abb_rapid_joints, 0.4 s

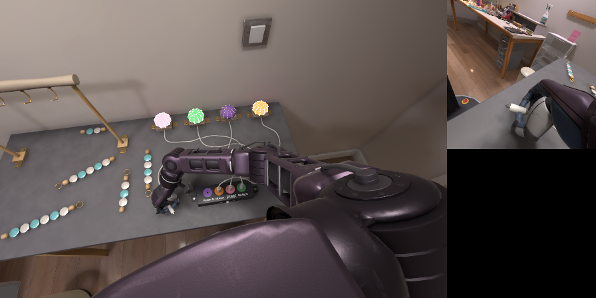R joints 34 13 -73 72 76 -61 -47, 318 77 829, -31 -8 -95, -11 99 -5, 3, tips 15 27 90, 15 47 92, 5 37 57, -8 34 50, -18 34 46. Torso joints 829. Base. Head -24 62. Camera 110 -28 1531, 43 -19 -88, -40 -91 0
MoveAbsJ [34.0,12.6,-73.2,71.6,76.3,-60.8,-47.0], vmax, fine, tool0;
g_MoveTo 2.9;
Set_thumb [14.7,26.5,90.0];
Set_index [15.4,47.4,91.6];
Set_middle [5.3,36.5,56.6];
Set_ring [-8.2,34.3,50.4];
Set_little [-17.7,33.8,45.7];
Set_torso [829.0];
Set_base [0.0,0.0,0.0];
Set_head [-23.9,61.6];

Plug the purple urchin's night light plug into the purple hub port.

MoveAbsJ [30.8,23.1,-75.8,96.3,49.2,-55.0,-24.0], vmax, fine, tool0;
g_MoveTo 0.0;
Set_thumb [15.7,31.0,88.5];
Set_index [16.4,43.4,89.6];
Set_middle [5.3,37.5,55.1];
Set_ring [-8.2,35.4,48.8];
Set_little [-17.8,33.9,44.1];
Set_base [0.0,0.2,0.0];
